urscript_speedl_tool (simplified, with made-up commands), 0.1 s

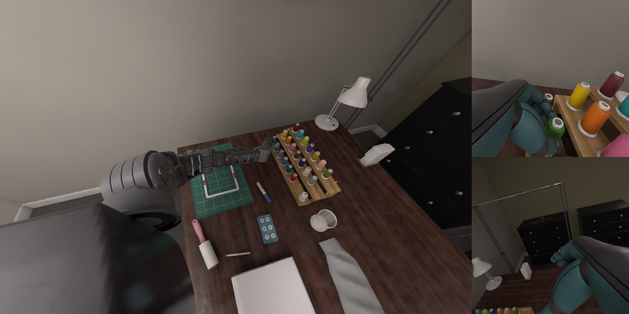R 356 153 -44, -4 69 73, 100 1 4, 96, tips 15 -12 123, 21 106 124, 4 106 125, -13 107 122. L 265 789 641, 75 62 22, 29 -1 -96, 25, tips 15 -26 124, 24 -65 125, 7 -66 125, -10 -40 63. Base. Camera 846, 0 82 57, 100 0 0

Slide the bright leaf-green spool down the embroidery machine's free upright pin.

right: speedl(in_tool([0.000, 0.000, 0.000, 0.00, 0.00, 0.00]), a=5)
right: rq_move(0)
right: set_thumb([0.000, 0.000, 0.000])
right: set_index([0.000, 0.000, 0.000])
right: set_middle([0.000, 0.000, 0.000])
right: set_ring([0.000, 0.000, 0.000])
left: speedl(in_tool([0.045, 0.000, -0.035, 0.00, 0.00, 0.00]), a=5)
left: rq_move(229)
left: set_thumb([0.000, 0.000, 0.000])
left: set_index([0.000, 0.000, 0.000])
left: set_middle([0.000, 0.000, 0.000])
left: set_ring([0.000, 0.000, -0.013])
set_base([0.000, 0.000, 0.00])
